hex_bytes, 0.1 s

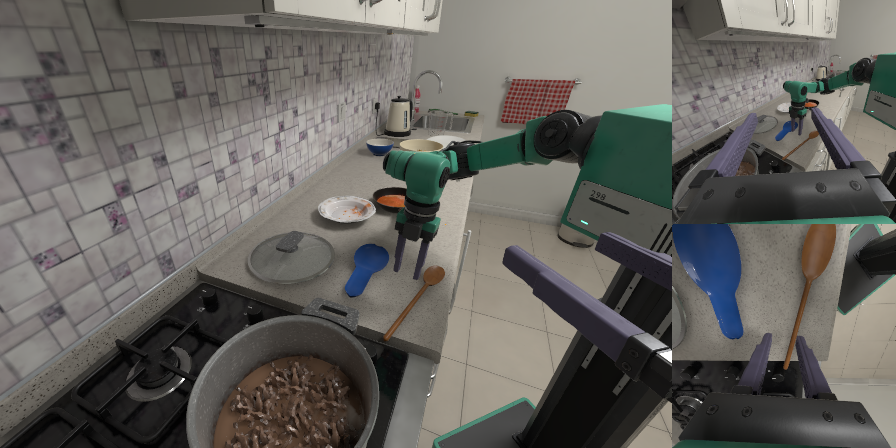R 156 444 559, -8 100 -3, 85 5 -53, 35. L 187 150 206, -21 7 98, 98 0 21, 80. Camera 540, -1 50 87, 100 1 0

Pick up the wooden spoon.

7FE82B82B7F67F88178F68008007FF800800800000
